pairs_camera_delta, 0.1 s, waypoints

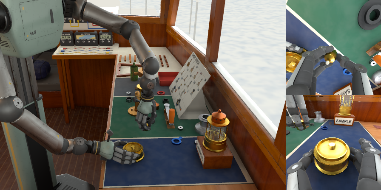R -53 253 1230, 94 15 30, 24 34 -91, 88, tips 0 -57 145, 23 74 147, 0 48 147, -23 47 147. L 21 151 1342, 0 89 45, 74 -30 60, 25, tips 0 15 142, 23 -8 143, 0 -27 148, -23 -7 142. Base. Camera 810, 0 -89 -45

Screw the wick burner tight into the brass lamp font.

R: position x=+0 y=+1 z=-1 rotation rx=+0.0 ry=+0.1 rz=+0.2 grip=-14 thumb thumb_x=+0 thumb_y=+22 thumb_z=+0 index index_x=+0 index_y=-1 index_z=+0 middle middle_x=+0 middle_y=-16 middle_z=-1 ring ring_x=+0 ring_y=-15 ring_z=-1 | L: position x=-12 y=+6 z=-26 rotation rx=+0.3 ry=-13.6 rz=-6.9 grip=-15 thumb thumb_x=+0 thumb_y=-14 thumb_z=-5 index index_x=+0 index_y=+1 index_z=-1 middle middle_x=+0 middle_y=+29 middle_z=-10 ring ring_x=+0 ring_y=+0 ring_z=+1 | base forward=+0 left=+0 turn_left=+0.0
